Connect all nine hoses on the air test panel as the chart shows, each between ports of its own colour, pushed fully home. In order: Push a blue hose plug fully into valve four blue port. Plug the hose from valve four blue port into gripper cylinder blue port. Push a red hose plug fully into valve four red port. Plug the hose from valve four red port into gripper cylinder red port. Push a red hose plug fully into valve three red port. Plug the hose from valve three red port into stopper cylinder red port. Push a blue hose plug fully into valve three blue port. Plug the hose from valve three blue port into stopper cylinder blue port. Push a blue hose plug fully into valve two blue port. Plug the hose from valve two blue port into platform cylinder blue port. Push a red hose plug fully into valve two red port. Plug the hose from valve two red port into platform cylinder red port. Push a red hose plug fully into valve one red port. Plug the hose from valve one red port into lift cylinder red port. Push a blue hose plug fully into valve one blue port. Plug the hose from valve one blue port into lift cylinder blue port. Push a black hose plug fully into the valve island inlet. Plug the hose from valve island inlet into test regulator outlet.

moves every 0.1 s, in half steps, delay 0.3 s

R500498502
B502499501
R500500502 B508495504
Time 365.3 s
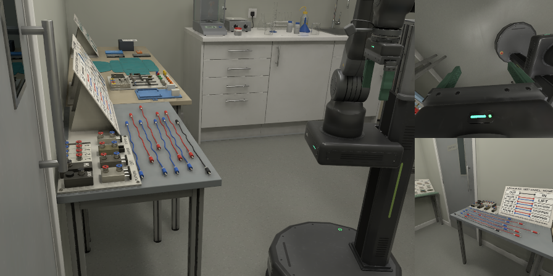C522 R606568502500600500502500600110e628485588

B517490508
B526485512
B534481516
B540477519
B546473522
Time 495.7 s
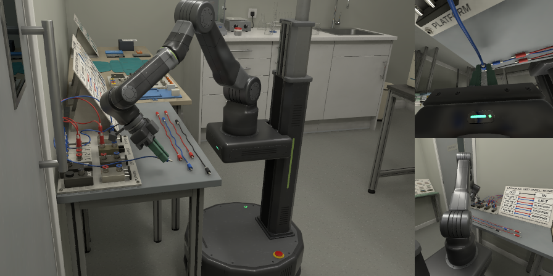C522 R469632535555584497507499600011e492528588

R472446478511528557500
R464452477515526558500
R454466473520526557500
R444476471522528555500
R438484472524528554500
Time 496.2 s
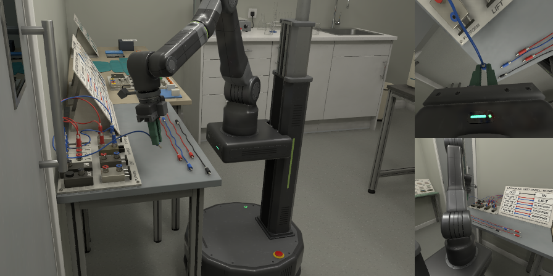C522 R462617529505600499532499595011e509517595

R438486472527528552500
R439498476527526548500
R439512486526524544500
R451534503521516530500
R464550516513508517500
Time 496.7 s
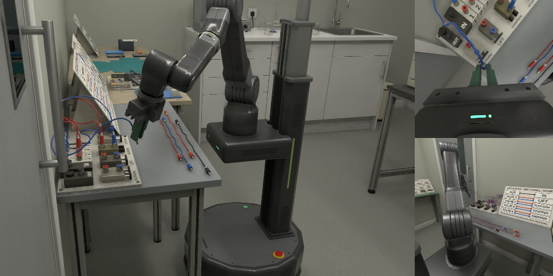C522 R446613521463589525555500583011e511526580

R473554521506504509500
R482550519503504505500
R492542511502502502500
R497530506
R502516502
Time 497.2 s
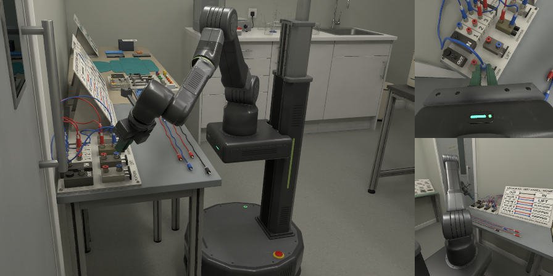C522 R437625523452579538563500578011e506537571

R502504502
hold
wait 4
R500502502
R500508500
R500512500
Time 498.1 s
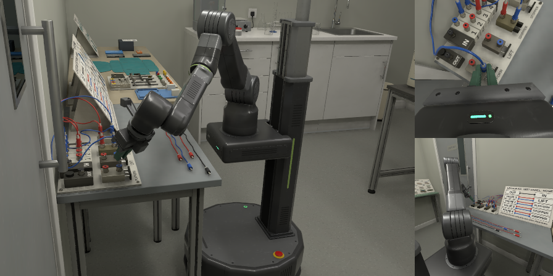C522 R436629523452578539563500578011e505539570

R502512502
R501512504
R501512504
hold
hold
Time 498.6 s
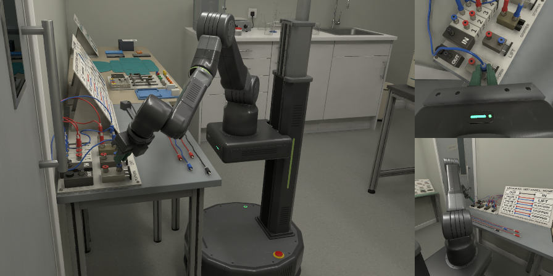C522 R436632523451578538562501578011e505540569

hold
R501514504
R503522505
R503528505
R501534504
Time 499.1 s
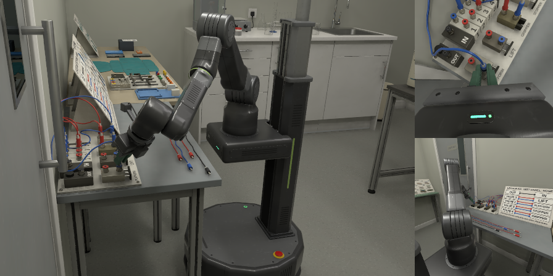C522 R436633523451578538562501578011e505540568

R501526504
R501524504
R501512504
R501502504
R501498504
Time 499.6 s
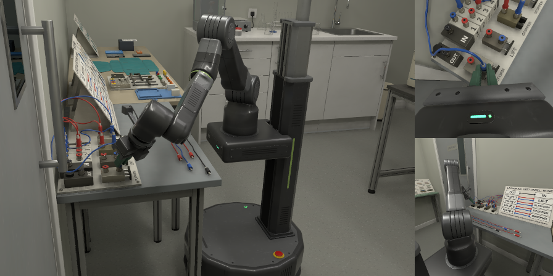C522 R436635523450577539562501578011e505542567

hold
hold
R503498505500500498512
hold
hold
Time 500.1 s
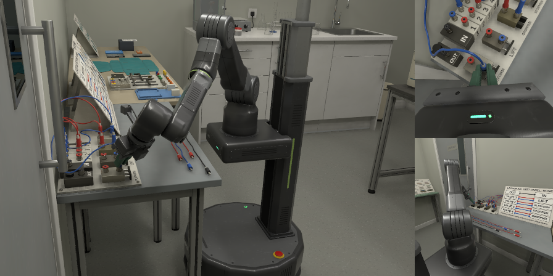C522 R436635523451578539562500578011e505541568

R502498502
R509486496
R521466486
R535444476
R544430472500498500500
R549420479495488495500
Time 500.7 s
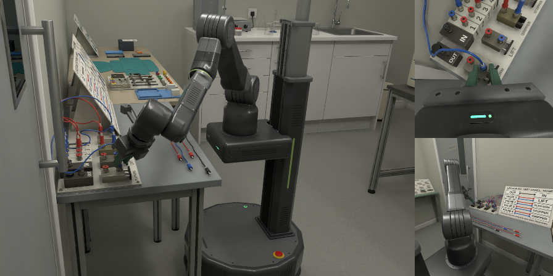C522 R437633523452578539562500578023e506540568

R553414498490472486500
R541426530488460477500
R518452565487452471500
R495476589488450469500
R483490601490452469500
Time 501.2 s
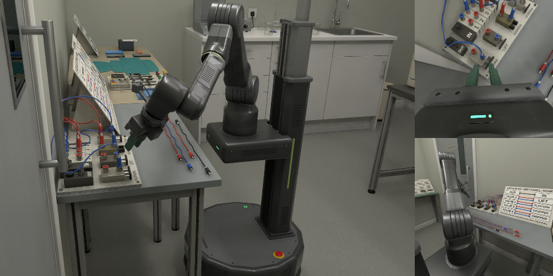C522 R449613518452583528551500586023e515525580

R478498604494454470500
R478500606498452469500
R477500608500452469500
R475500609504452470500
R475498609506450471500
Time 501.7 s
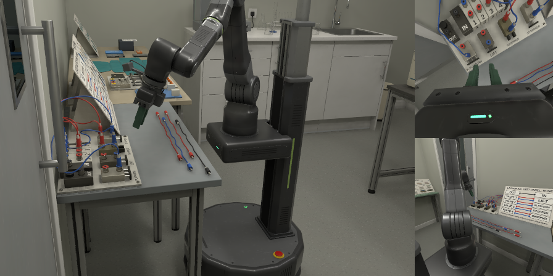C522 R447609542470596503508500600023e514509607

R476498612510450469500
R476498614512450470500
R474500613516448470500
R478502616520448471500
R482504617521448474500
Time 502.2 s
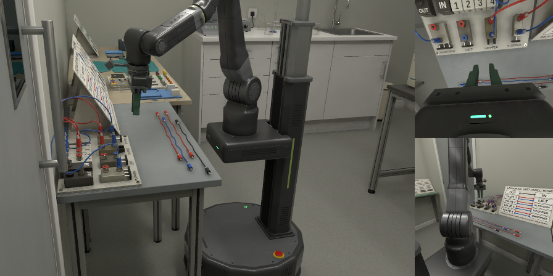C522 R441609571498600499464500593023e508506619

R493512619525446476500
R508522618527446479500
R518532616530446481500
R525536615532446484500
R527536613533448486500
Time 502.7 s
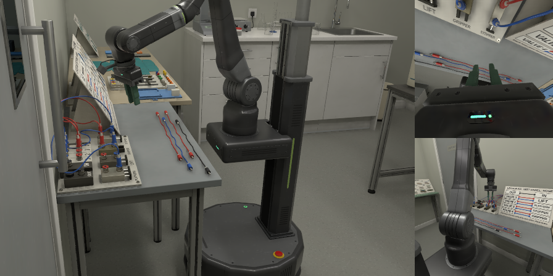C522 R437611602518596520424500566023e499508622

R527536611534448490500
R526536611534446492500
R526536611533446496500
R524536608535448501500
R522534606534450503500
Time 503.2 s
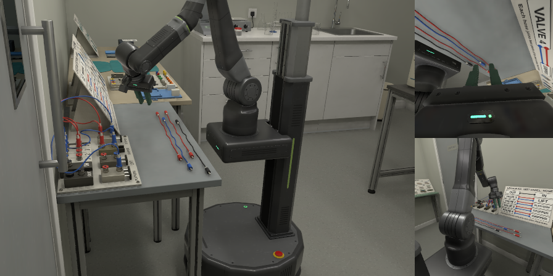C522 R443621632513584553403500523023e498508623

R519530591530454504500
R517524570522462504500
R512516543513474505500
R506508520507488503500
hold
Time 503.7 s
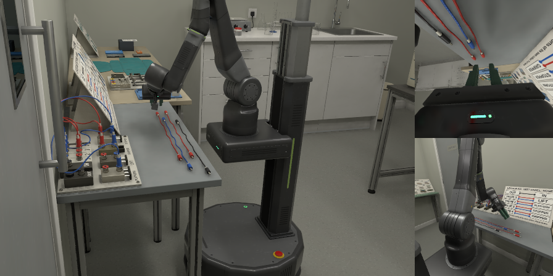C522 R449630659485565574402500480023e494510626

hold
hold
hold
hold
hold
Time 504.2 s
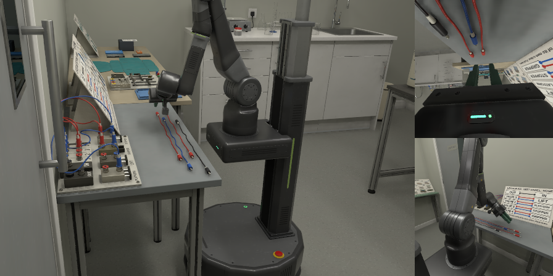C522 R450632662478562576404500472023e493510626

R500500500
hold
R500500500
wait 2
R497514518
R491528537
R489540549
R490542551
R492538541
R493532527
R497528516
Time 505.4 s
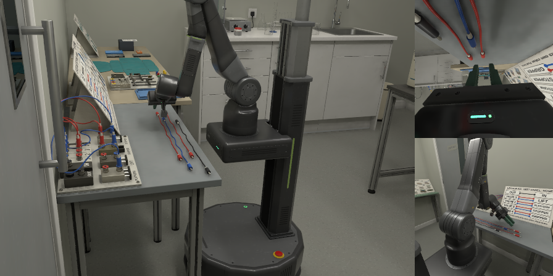C522 R448638670478562576404500472023e481515631

R498524510
R501514504
hold
hold
hold
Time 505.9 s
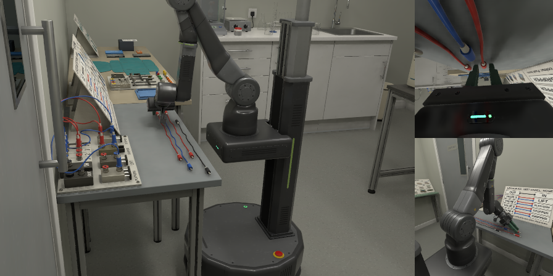C522 R447646676478562576404500473023e472521634

R500500502500500500477
hold
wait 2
R502500502
hold
hold
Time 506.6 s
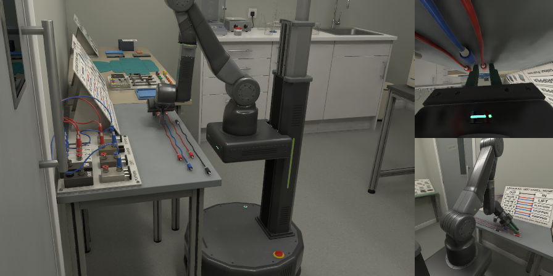C522 R447646676478562576404500472012e472521634

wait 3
R500474500496506499500
R500448498492512498500
R507436477486524497500
R513440454480536498500
R517446424474544497500
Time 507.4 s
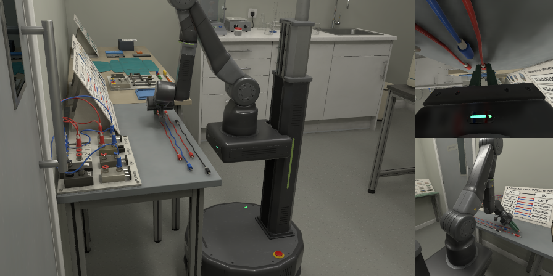C522 R447643676480563575403500475011e475519634

R519454404470548498500
R521456392467548500500
R521456390469550504500
R521454390468550506500
R519454390470550508500
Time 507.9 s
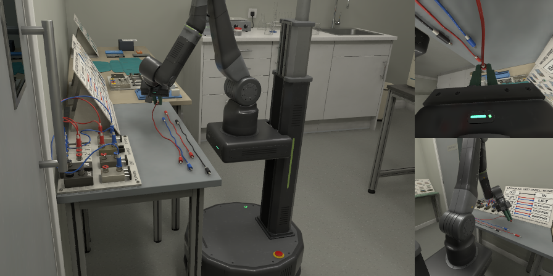C522 R450627656507580559401499514011e499507631

R519454390471550511500
R519456392473552513500
R517454391472552517500
R515454391474552519500
R502458393477552522500
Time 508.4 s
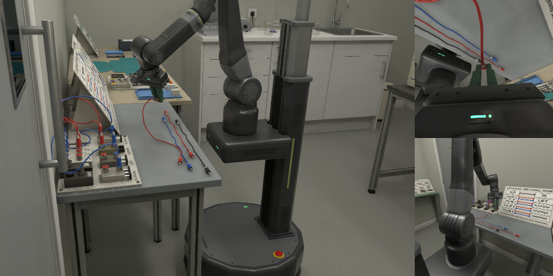C522 R455615626519594529417499556011e512502633

R486466393479552524500
R461478397481554527500
R439488403484554530500
R426494408488552530500
R422496410490550531500
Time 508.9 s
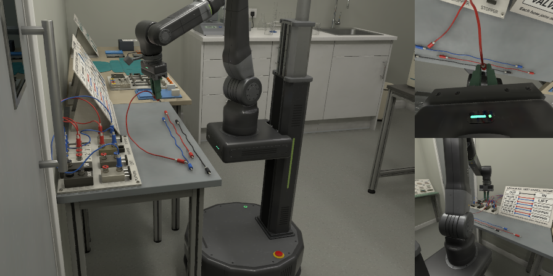C522 R453606598505600504452499588011e520501634

R419498411492550533500
R421498413496550534500
R423498416498548532500
R423496416500548533500
R423496416504548531500
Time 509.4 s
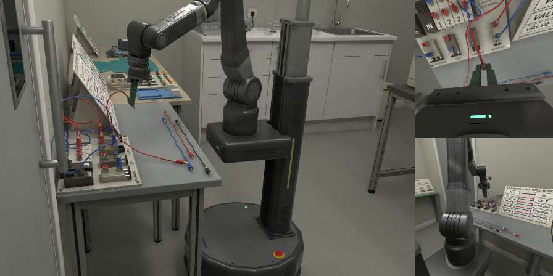C522 R433604574478598500497499600011e512505622

R424498418506548532500
R424500420508546530500
R427504425511546529500
R441524446512538523500
R461548472509526516500
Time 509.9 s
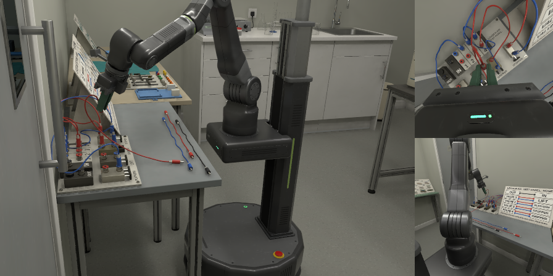C522 R412604552457588519539500592011e499517599

R475560493506516511500
R481564502504512509500
R487560506503508507500
R491556506501506504500
R495544505500504502500
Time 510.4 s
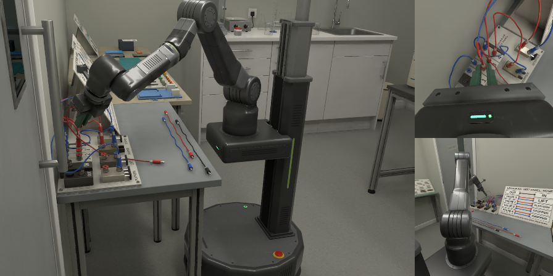C522 R402616544452580537560499580011e489534583

R500532502
R502518502
R502506502500500500500
hold
hold
